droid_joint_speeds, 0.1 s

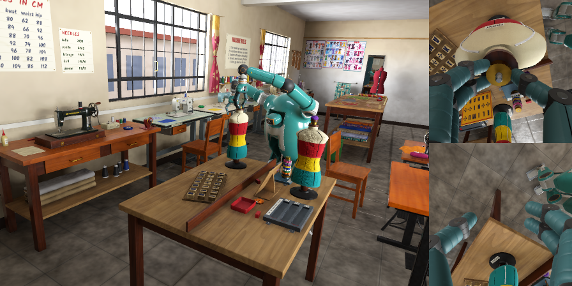R joints 111 108 -83 135 113 -90 -100, 295 -331 1072, 1 0 -100, -86 51 -1, 59, tips 0 -39 146, 12 38 146, -12 38 147. L joints 128 34 -88 50 118 -103 46, 540 58 1205, 0 0 -100, -100 -3 0, 22, tips 0 20 145, 12 -20 146, -12 -19 146. Torso joints 473. Base. Camera 1797 1561 1492, -55 -79 -27, -82 56 5

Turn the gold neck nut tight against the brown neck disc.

[0.00, 0.01, 0.00, 0.01, 0.00, 0.00, 0.01, 0.52, 0.000, 0.000, 0.000, 0.000, 0.000, 0.000, 0.000, 0.000, 0.000, -0.13, 0.01, 0.32, 0.03, -0.27, -0.11, -1.95, 0.94, 0.000, 0.000, 0.000, 0.000, 0.000, 0.000, 0.000, 0.000, 0.000, 0.000, 0.000, 0.000, 0.00]
